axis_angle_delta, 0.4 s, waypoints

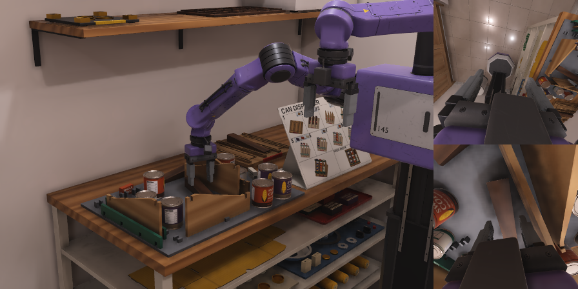R 386 -552 945, 0 0 -100, -95 30 0, 58. L 489 -17 1288, 0 0 -100, 0 -100 0, 94. Base. Camera 1481 620 1599, -67 -67 -31, -71 70 1

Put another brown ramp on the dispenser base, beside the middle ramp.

right position: 0.0 0.0 -3.1; rotation: -0.55 -0.71 -0.43 0.1
left position: 0.0 -0.1 0.0
base: 0.0 0.0 0.0
